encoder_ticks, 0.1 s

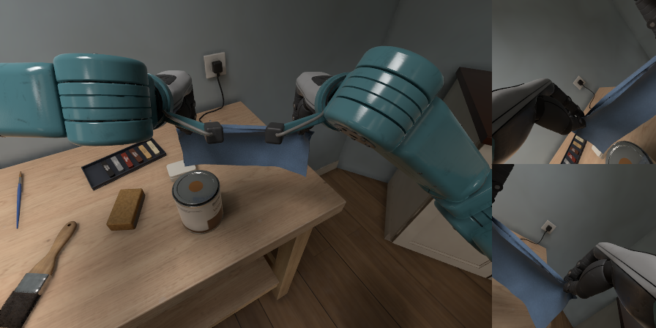R joints 68 23 -49 130 19 -113 59, 488 -98 281, 38 0 -92, 92 1 38, 0, tips 14 35 125, 21 47 124, 5 46 125. L joints 104 36 -86 131 41 -96 90, 487 104 284, 39 1 -92, -92 0 -39, 0, tips 16 -34 125, 22 -48 125, 4 -46 125. Torso joints 347. Base. Head 0 45. Camera 136 0 526, 71 0 -71, 0 -100 0
2824,2307,1488,3532,2263,757,2716,0,14,35,125,21,47,124,5,46,125,3227,2463,1073,3538,2514,955,3074,0,16,-34,125,22,-48,125,4,-46,125,347,0,0,2048,2048,2558

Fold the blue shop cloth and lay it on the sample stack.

2824,2307,1488,3532,2263,758,2715,0,19,69,109,18,28,115,5,36,119,3227,2463,1073,3538,2514,955,3074,0,19,-68,110,18,-27,114,5,-36,120,347,0,0,2048,2048,2558
